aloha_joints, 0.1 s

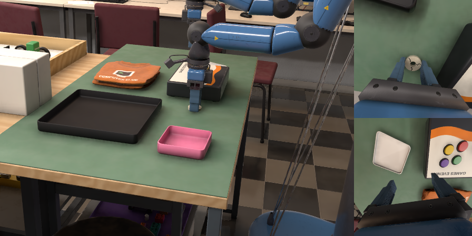R joints 10 15 93 0 -107 -10, 514 -291 126, 0 0 -100, 0 100 0, 94. L joints -18 13 75 0 -88 -169, 492 85 14, 0 0 -100, -11 -99 0, 41. Torso joints 818. Base. Camera 501 1420 528, 3 -92 -39, -100 -5 5
[-0.306, 0.221, 1.314, 0.002, -1.536, -2.942, 0.43, 0.175, 0.253, 1.622, 0.005, -1.874, -0.174, 1.00, 0.818, 0.000, 0.000, 0.000]

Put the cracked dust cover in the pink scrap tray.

[-0.306, 0.220, 1.324, 0.002, -1.545, -2.942, 0.33, 0.175, 0.253, 1.621, 0.005, -1.874, -0.174, 1.00, 0.818, 0.000, 0.000, 0.000]
